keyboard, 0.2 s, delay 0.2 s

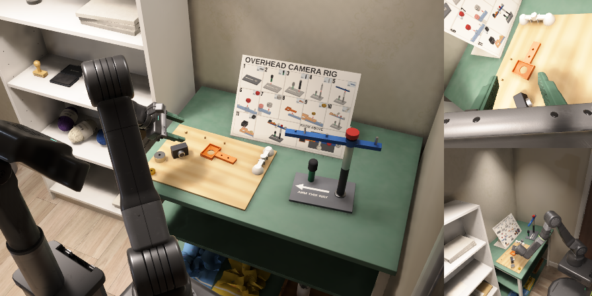R -168 971 1169, 71 63 31, 6 39 -92, 60. Camera 1143, -2 67 74, 100 3 0

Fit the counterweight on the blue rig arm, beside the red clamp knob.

> a17 f16 w6 k3 q7 l2
